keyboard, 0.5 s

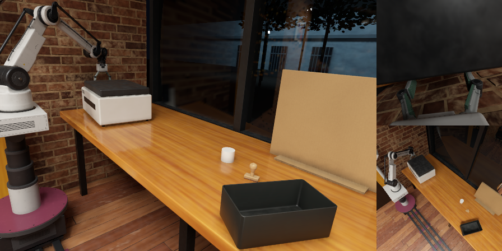R -703 295 2049, 0 100 0, -83 0 -56, 113. Base. Camera 519, 1 30 96, 100 -5 0

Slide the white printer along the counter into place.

> d7 r1 s10 B 0 0 -0.1
